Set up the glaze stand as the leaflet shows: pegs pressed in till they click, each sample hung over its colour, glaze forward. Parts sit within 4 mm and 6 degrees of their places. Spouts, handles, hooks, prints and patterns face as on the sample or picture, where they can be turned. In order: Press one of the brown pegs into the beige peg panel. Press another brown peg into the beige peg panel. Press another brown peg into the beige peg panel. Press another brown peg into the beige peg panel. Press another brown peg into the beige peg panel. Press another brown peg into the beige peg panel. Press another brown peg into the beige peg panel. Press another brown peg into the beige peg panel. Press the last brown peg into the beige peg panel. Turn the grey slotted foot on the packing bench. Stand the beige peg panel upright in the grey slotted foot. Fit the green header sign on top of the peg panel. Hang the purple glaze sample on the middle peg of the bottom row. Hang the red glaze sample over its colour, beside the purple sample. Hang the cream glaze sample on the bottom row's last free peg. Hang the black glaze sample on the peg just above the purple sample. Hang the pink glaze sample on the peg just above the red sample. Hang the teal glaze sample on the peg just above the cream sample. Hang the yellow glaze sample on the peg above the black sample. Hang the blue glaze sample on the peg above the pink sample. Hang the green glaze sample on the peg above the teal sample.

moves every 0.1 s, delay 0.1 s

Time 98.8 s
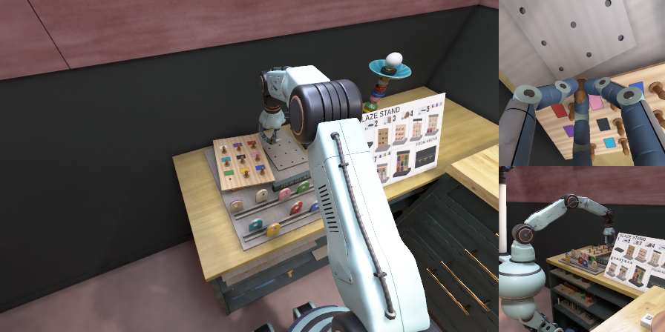C548 R520646414505600503442506419007t500487646i509505647m491505646e532556332

R459491459496496503500
R457495460497495502500
R455500460498494502500
R456504462499493502500
R461507466500493501500
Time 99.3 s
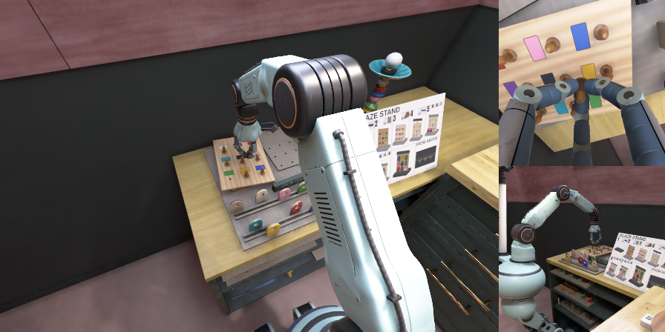C548 R495643390501600499450500413007t500487646i509505647m491505646e523541319

R466509470500494501500
R476511479500496501500
R486513487500497501500
R494514494
R499512499
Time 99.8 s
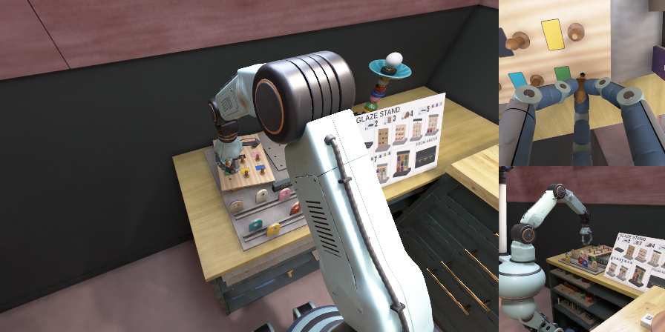C548 R481649377500600500458500409007t500487646i509505647m491505646e516538314

R500507500
hold
hold
R500505500501500500500
R500510499502500499500
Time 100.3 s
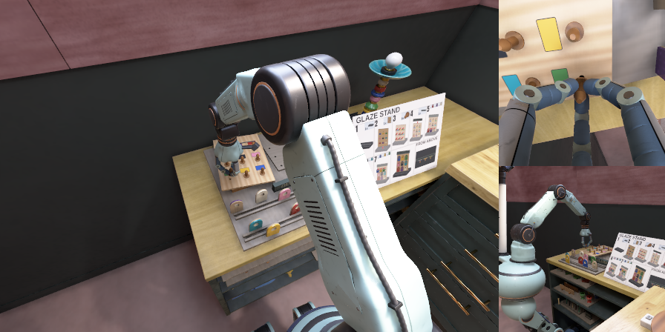C548 R481651377500600500458500409007t500487646i509505646m491505646e515539315

R499510499502500499500
R497508499502500499500
R497506499
R498504500
R498504501
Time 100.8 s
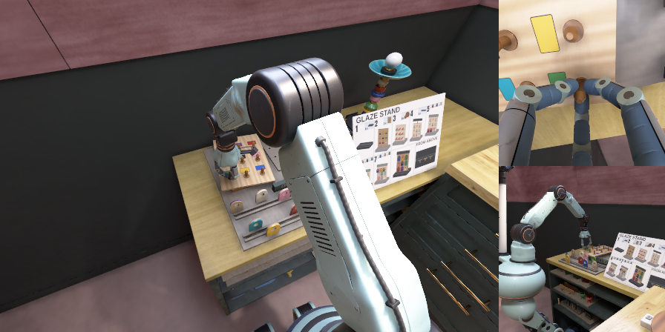C548 R480656377501600503458503409007t500487646i509505646m491505646e514541315

R497504500
R498503500
R500502501
R502502500
R502502498
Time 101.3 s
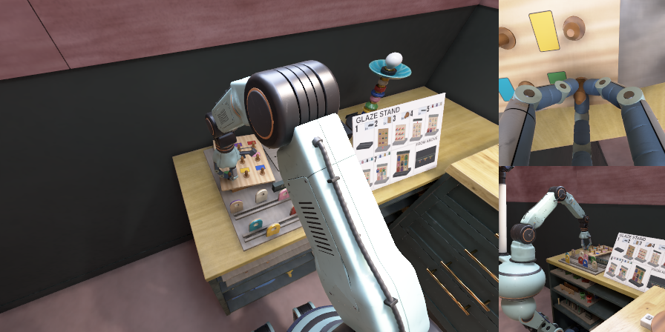C548 R480657377501600503458503409007t500487646i509505646m491505646e513542316

R501503498499500500500
R500504499498500501500
R500505501498500501500
R500506501498500501500
R500507500
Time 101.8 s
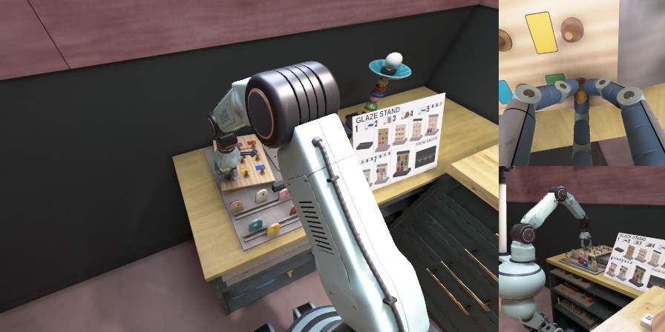C548 R480658377500600501458501409007t500487646i509505646m491505646e513542316

R500508499
R500509500
R500511500i495497498m505498498
hold
R500511500
hold
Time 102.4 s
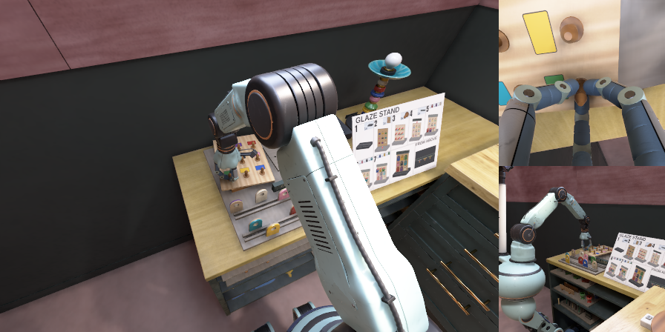C548 R480659377499600500458500409006t500488646i509505645m491505646e513543318

hold
R500508500
R500505500
R500503500
R500502499t500502499m505497498
R497502498
R493502496
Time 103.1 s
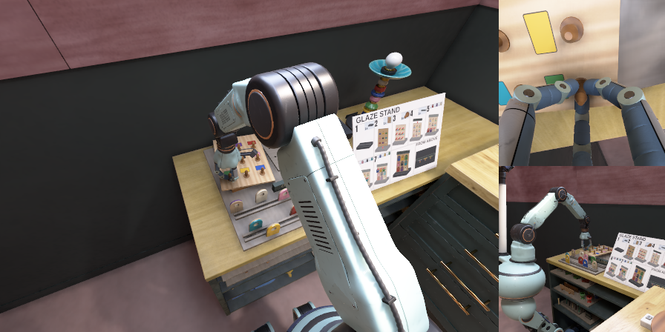C548 R480658377499600500458500409007t500487646i509505646m491505646e513543317

R489502494
R488502492
R490502493
R493502496
R496502498
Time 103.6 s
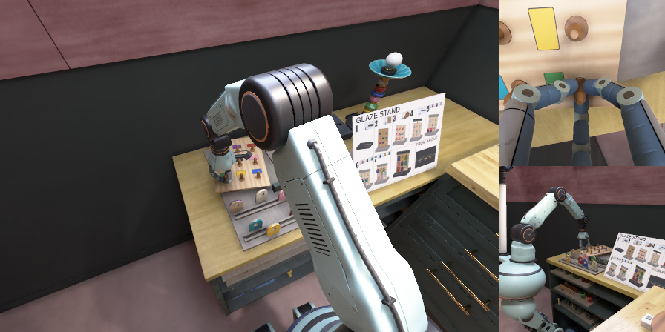C548 R475658374500600500458500409007t500486646i509505646m491504646e511543316

hold
hold
hold
R500500500
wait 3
Rt500502499i497498498m504499498
Rt500501500i499500500m501500500
Rt500498500i502501500m498501500
Rt500496500i504502500m497502500
Rt500491500i509505500m492505500
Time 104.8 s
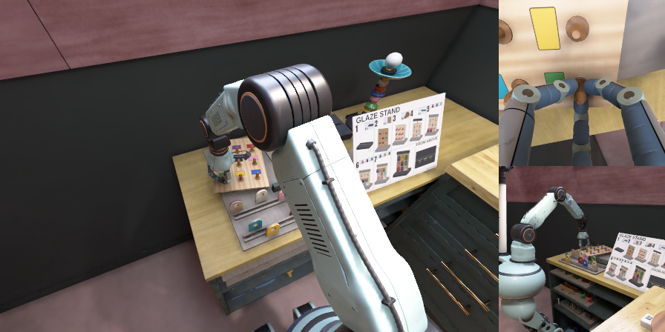C548 R474658374500600500458500409009t500486646i510506647m489505647e511543315

Ri509505500m492506500
Rt500496500m494504500
Ri503502500
hold
R499501500
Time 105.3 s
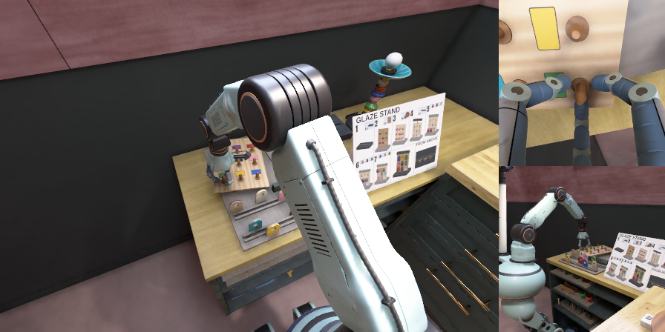C548 R474658374500600500458500409028t500478646i519511646m481510646e511543315

R499501499
hold
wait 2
R500499500
R500496500
R500491500
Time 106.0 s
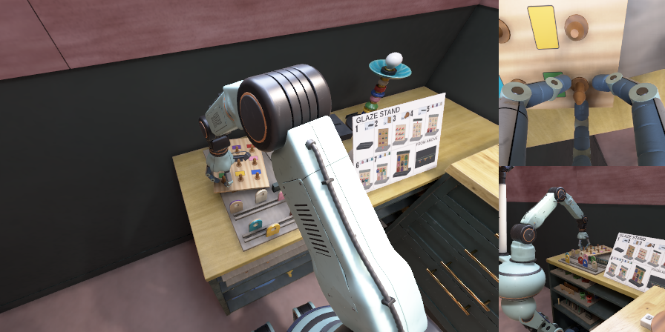C548 R474658373500600500458500409028t500478646i519511646m481511646e511543315

R500485500
R500480500
R500477500
R501477503500501500500
R503480510500505500500
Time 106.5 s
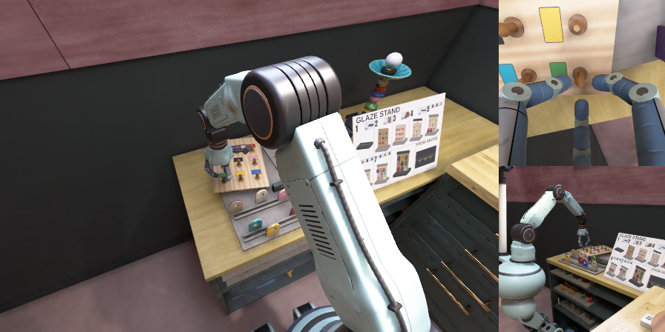C548 R474650373499600500458500409028t500478646i519511646m481511646e512539312

R506485520499510500500
R510492532499516500500
R515495541500520499500
R519497544500522499500
R522497543501523500500
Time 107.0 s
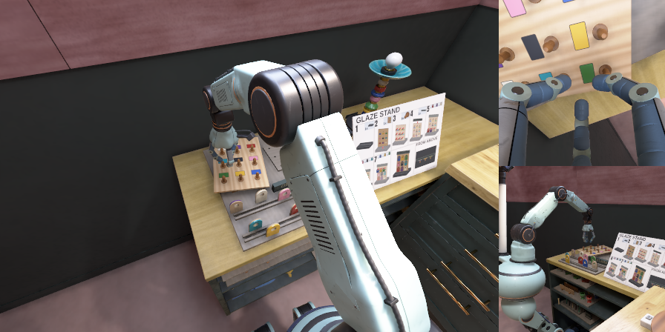C548 R478643386500600499439499421028t500478646i519511646m481511646e515543317

R524498540501523500500
R526498538500523500500
R528498535500523500500
R530498532501522500500
R527498525501519500500
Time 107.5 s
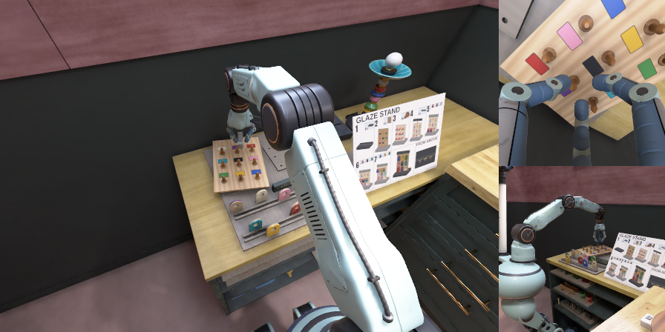C548 R492641408500600499411499454028t500478646i519511646m481511646e520558329

R522499519501515500500
R517499514500511500500
R512499509500508500500
R505500504
hold
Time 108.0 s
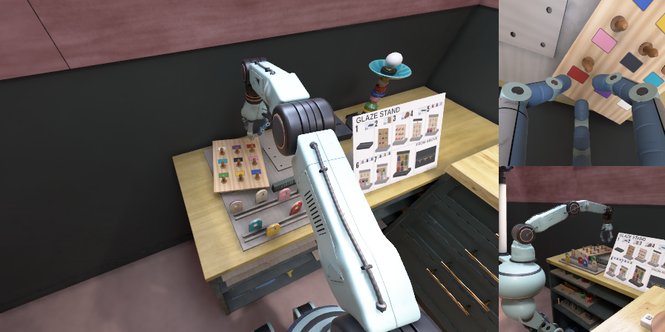C548 R503640418499600499402499479028t500478646i519511646m481511646e525567335

hold
hold
B500499500
B500496500
B500492500
B500489500
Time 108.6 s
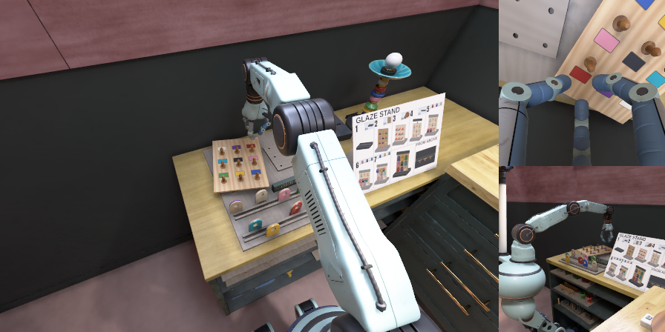C548 R503640418499600500402499479028t500478646i519511646m481511646e526567335

B500486500
B500482500
B500479500
B500476500
B499474500
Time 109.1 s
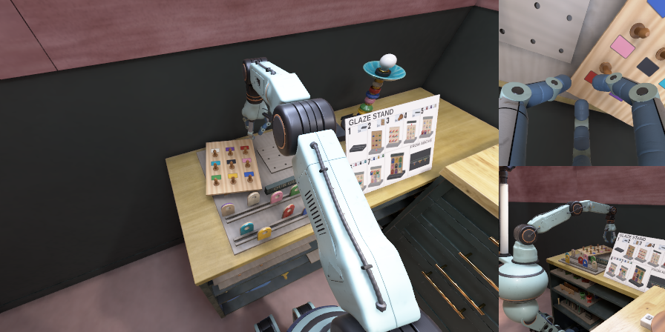C548 R503640418499600500402499479028t500478646i519511646m481511646e526567335

B499472500
B500469500
B500467500
B500465500
B500464500
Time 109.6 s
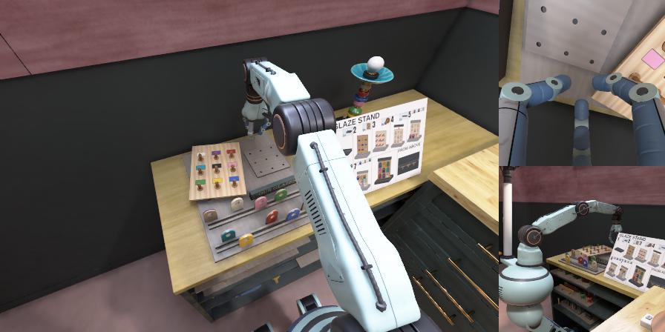C548 R503640418499600500402499479028t500478646i519511646m481511646e526567335

B500462499
B499462499
B499461500
B500462500
B500461500
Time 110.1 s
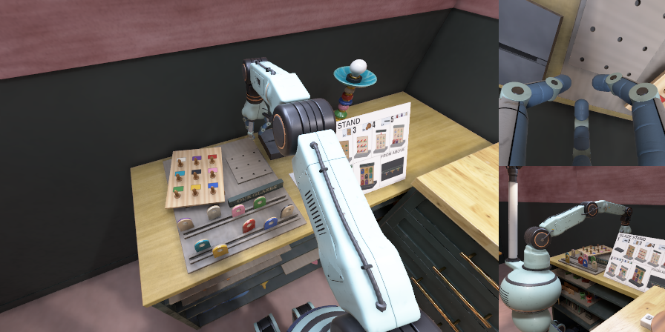C548 R503640418499600499402499479028t500478646i519511646m481511646e525567335

B500461500
B500461500
B500462500
B499464500
B499466500
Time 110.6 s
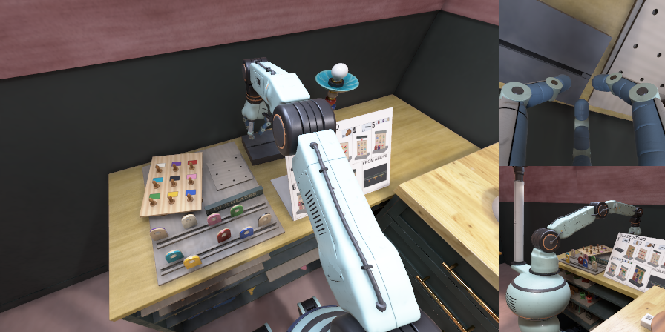C548 R503640418499600500402499479028t500478646i519511646m481511646e525567335

B500468500
B500469500
B500472500
B500474500
B500477500
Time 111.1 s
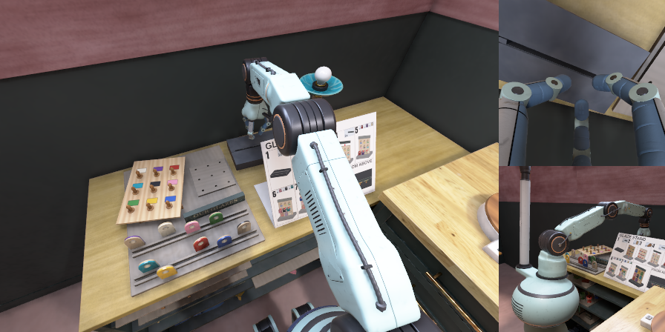C548 R503640418499600499402499479028t500478646i519511646m481511646e525567335

B500480500
B500483500
B500486500
B499490500
B499493500
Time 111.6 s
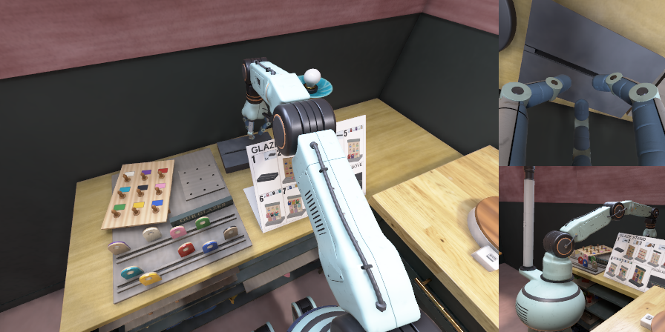C548 R503640418499600499402499479028t500478646i519511646m481511646e525567335

B500496500
hold
hold
hold
hold
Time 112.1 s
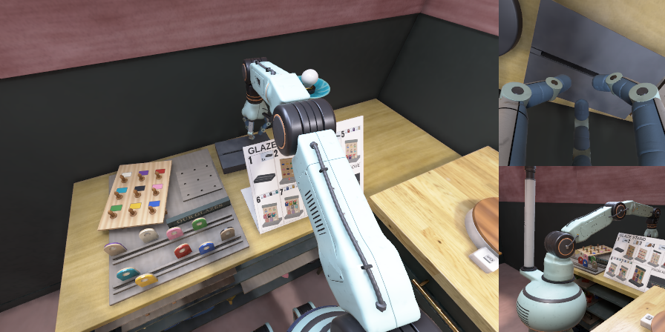C548 R503640418499600499402499479028t500478646i519511646m481511646e525567335

hold
hold
hold
Rt500496502i504502502m496503502
Rt500474505i523513505m477514505
Rt500444500i550529499m450529499
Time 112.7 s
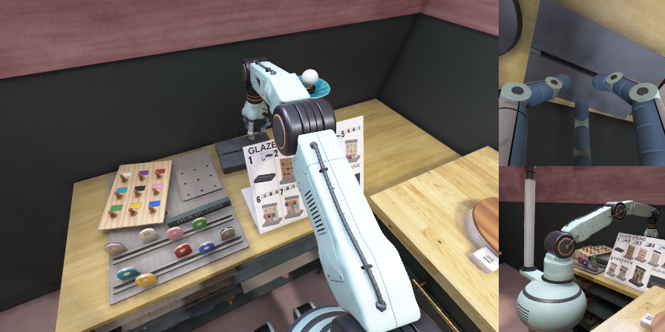C548 R503640418499600500402499479033t500475647i521512647m479512648e525567335

Rt500431487i563536487m440535488
Rt500441477i556532477m444532477
Rt500465480
hold
Ri505503495
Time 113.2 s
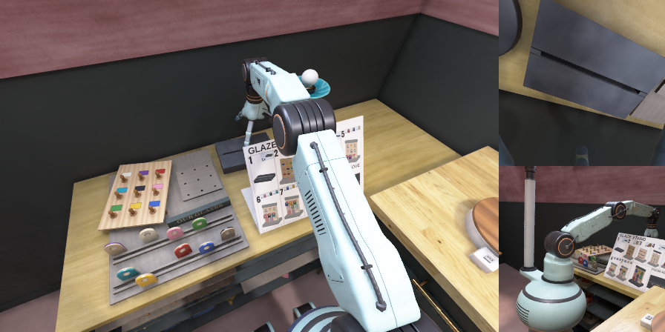C548 R503640418499600500402499479142t500399634i593553632m407553632e525567335

hold
Rt500499498
R500502500t500500499
R499510501
R497520502
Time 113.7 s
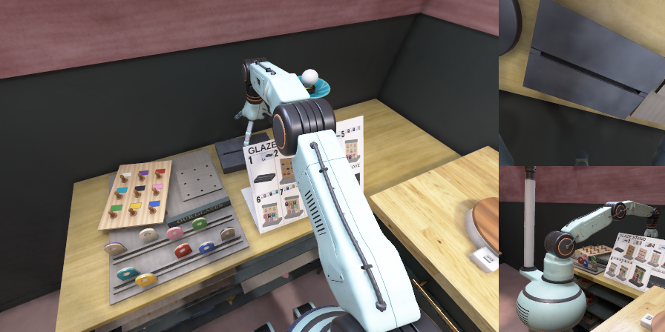C548 R503641418499600500402499479142t500391627i596555629m404555629e525567335

R496530502
R496534502500499500500
R498534501
R500531501
R500525500
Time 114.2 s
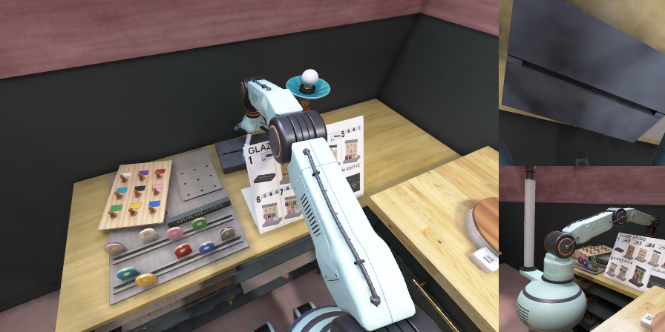C548 R501656419499600499402499478142t500391627i596555629m404555629e524576338

R500520499
R500513500
R500509500
R500506500
R500504500
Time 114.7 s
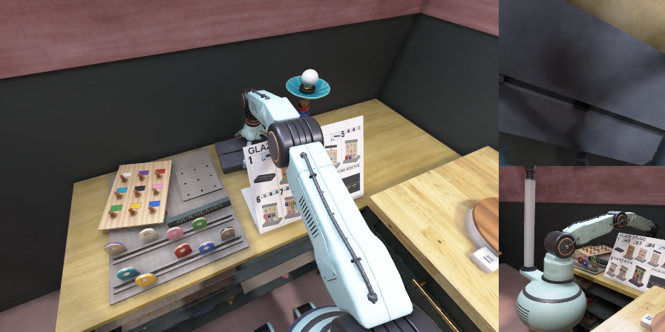C548 R501666419499600499402499478142t500391627i596555629m404555629e524581339

hold
hold
hold
Rt500512510i488493508m512493508
hold
Rt500511509i489494507
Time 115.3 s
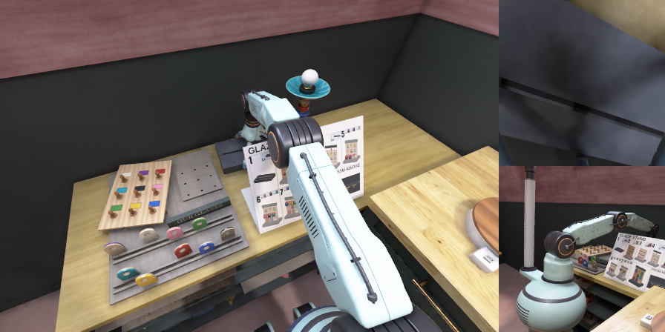C548 R501667419499600499402499478142t500393629i594554630m407554631e524581339

R500501500t500502501i501501499m500501500
Rt500511505i489494507m512493508
Rt500522510i474485514m527485515
Rt500529512i462479515m539477517
hold
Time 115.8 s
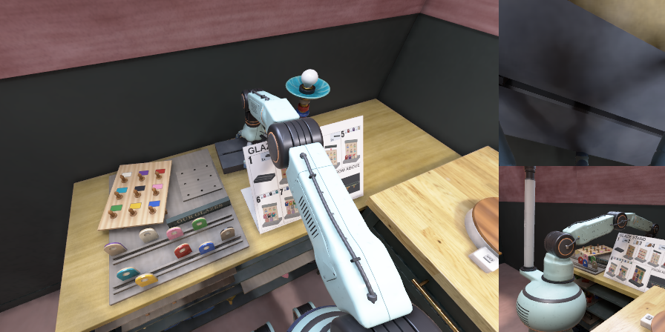C548 R502666419499600499402499478142t500401635i586549636m412551634e524581339

Rt500527511
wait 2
R499501499500502500500
R500499497500504500500
R500499496500507500500
R501499494500511500500i464483513m537478516
R501499492500513500500
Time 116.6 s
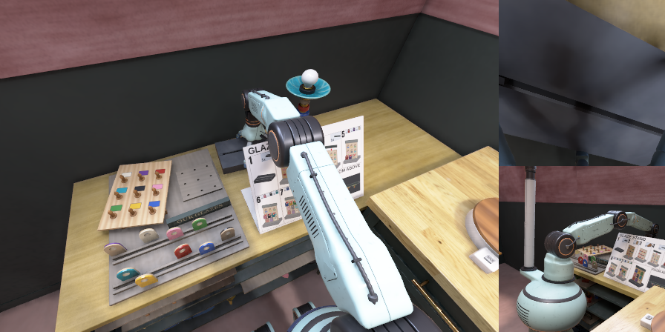C548 R502666419500600499402499481142t500402635i586547636m413551634e524580338

R502499492500516500500i463485513m536476515
R502499492500517500500
R502499492500518500500i461486513m535474515
R502499492500518500500
R502499494499517500500i460487514m533473515
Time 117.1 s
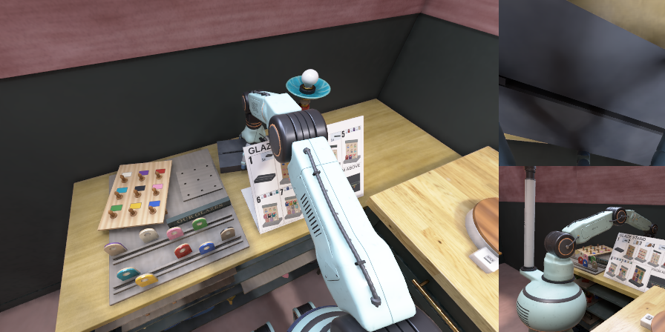C548 R503666416500600500400500497142t500403636i587547635m415553635e524574337

R501499496
hold
Rt500525510i459487514m533472515
hold
R502499500500508501500
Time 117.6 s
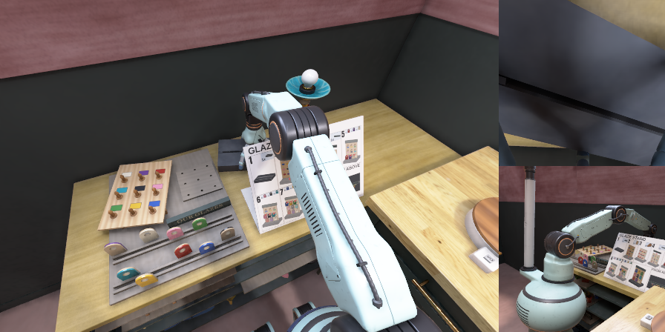C548 R503666414500600499400500505142t500403636i587548635m414552634e524572337

R503499501500509500500
R505499502499510500500
R505499501499513501500i459487514m534472515
R504499499499516500500
R504499496499519500500
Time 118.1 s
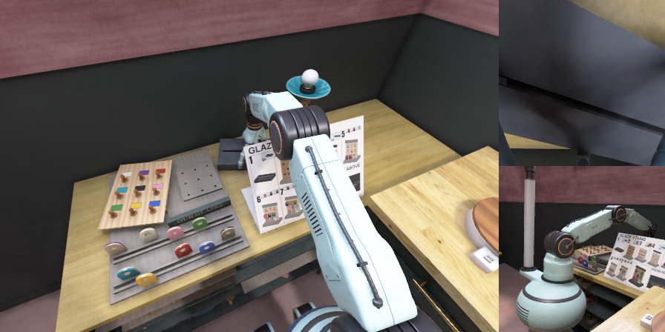C548 R503666414500600499401500513142t500403636i587548635m414553635e525572337

R503499493499522501500t501523509i457488514m533470515
R502499492499523501500
R501499493500523501500t501523509i456489514m533469515
R500499494500522501500
R500499495499522501500
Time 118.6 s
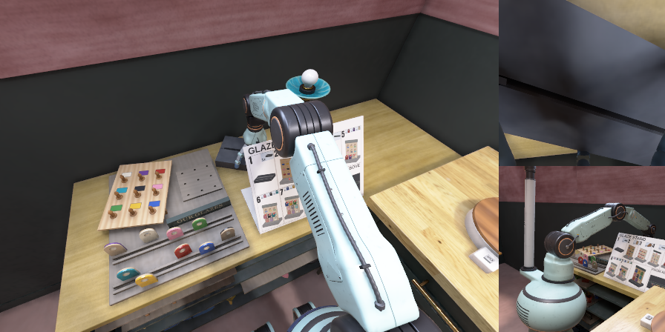C548 R504666411500600500406500534142t500403636i587548635m414552635e524568335

R500499496499520501500
R499499497500517500500t501523509i455490514m533469515
Rt501523509
Rt501523509m534469515
Rt501523509
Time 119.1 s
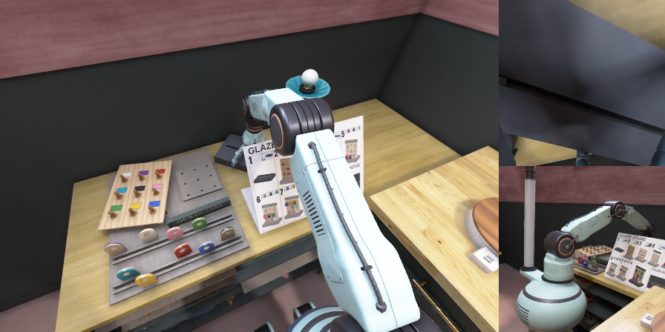C548 R503666410500600499413500549142t500403636i586548635m413551635e524567335

Rt501523509i455489513
R501499500500508500500t501523509
R500499500500509501500t501523509m536471515
R499500500499510501500t501523509
R498500499500513500500t501523509
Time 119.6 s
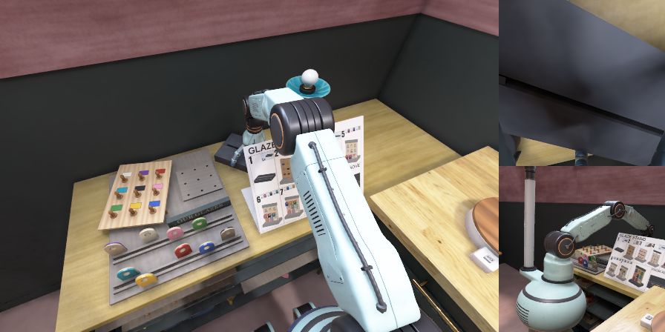C548 R503666409499600499415500552142t500403636i585549636m412550634e524566334

R497499498500517500500t501523509
R496500497499519501500t501523509i456490513
R495500497500520500500t501523509
R495499497500519500500t501523509m536470515
R495499497499518500500t501523509i455491513
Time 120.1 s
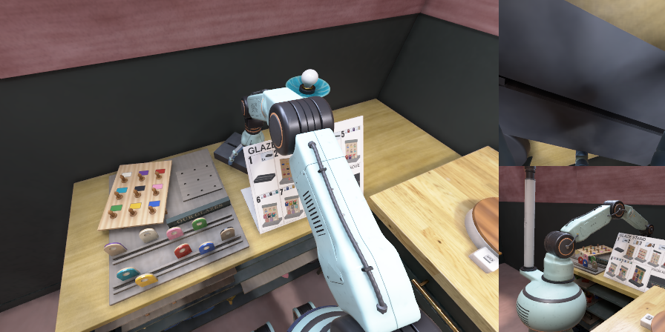C548 R501666408499600499424500565142t500402635i586548636m413550635e523565334

R497500498499516500500t501523509m537470515
R498500499500513500500t501523509
R499499499t501523509
Rt501523509
Rt501523509
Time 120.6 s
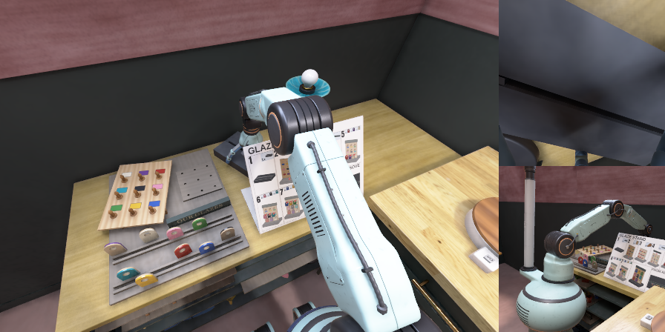C548 R500666407499600499431500573142t500402635i585549636m412549634e523565333

Rt501522509m538472515
Rt501517508i469488512m528480514
R500500500500503500500t500505503i490497505m509494506
R500500500500499500500t500499499i501500499m499501500
R500500500500498500500t500497498i503501498m498502499
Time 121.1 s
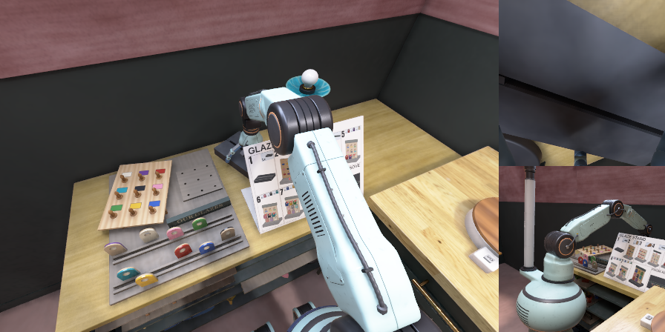C548 R499666407499600499433499575142t500402635i584549636m411548634e523565333

Rt500496496i505502497m497504498
Rt500490492i511506492m496505496
R500500500t500492494i509505494m496505496
Rm498503498
R500499500i501500499m500501499
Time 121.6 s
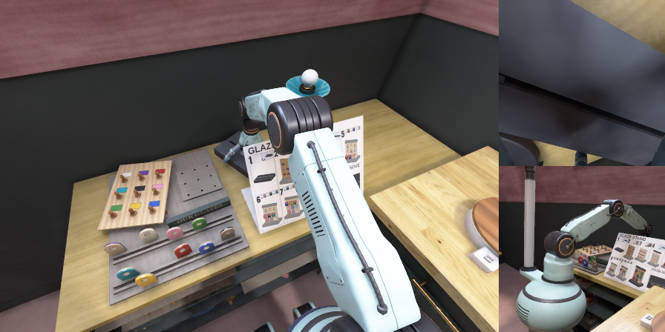C548 R499666407499600500432499573142t500393628i594555629m405554629e523565333

R500494500
R500488500
R500480500
R500472500
R500465500
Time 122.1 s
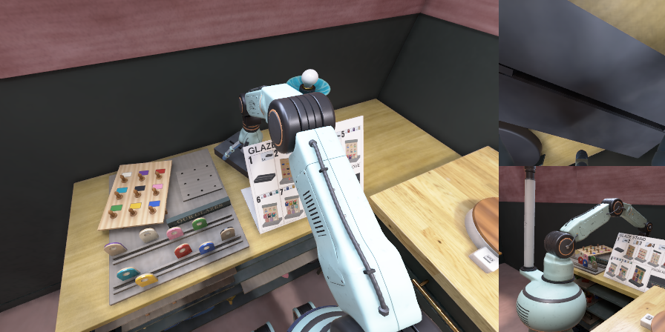C548 R499661407499600500432499573142t500391627i594554630m406554630e523562332

R500463500
R500465500
R500472500
R500480500
R500488500
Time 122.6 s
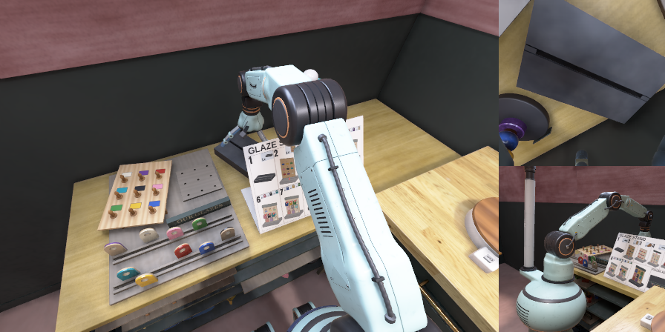C548 R499643407498600500432499573142t500391627i594554630m406554630e524554329

R500495500
hold
R500500500
hold
Ri501501499m499501499
Rt500505504i497498503m503498503
Rt500514512i489494510m512493510
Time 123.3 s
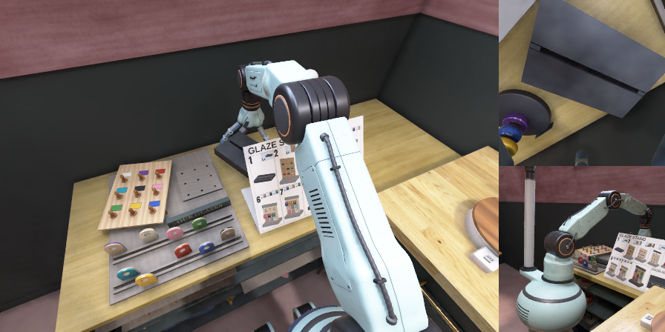C548 R499640407499600499432499573142t500391627i594554630m406554630e524553328

Rt500522517i481489515m520489515
Rt500522515i480489514m520489514
Ri486492509m514492509
hold
hold
